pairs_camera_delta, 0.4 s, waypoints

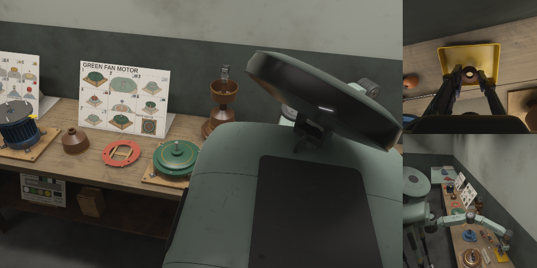R 618 20 1335, -1 76 65, 91 27 -30, 33. Base. Camera 934, 1 -76 -65

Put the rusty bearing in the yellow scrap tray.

position x=+0 y=+24 z=+20 rotation rx=+0.2 ry=+0.1 rz=-0.2 grip=-33 | base forward=+0 left=+0 turn_left=+0.0
